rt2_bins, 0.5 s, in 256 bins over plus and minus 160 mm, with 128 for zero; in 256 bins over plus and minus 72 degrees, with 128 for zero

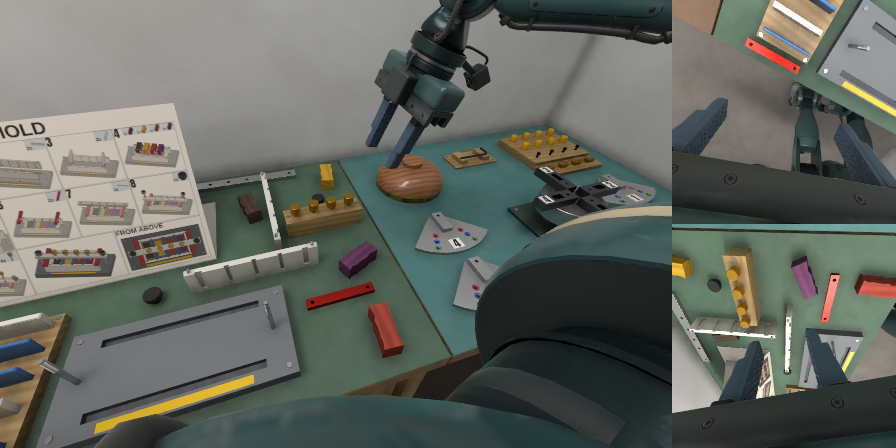R 398 -320 243, 19 30 -94, -98 4 -18, 44. L 327 309 241, 0 -1 -100, 0 -100 1, 110. Base. Camera 99 -44 470, 61 -39 -69, -53 -85 0

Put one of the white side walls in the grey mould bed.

0 126 140 126 168 128 117 152 128 128 128 128 128 128 0 128 128 128
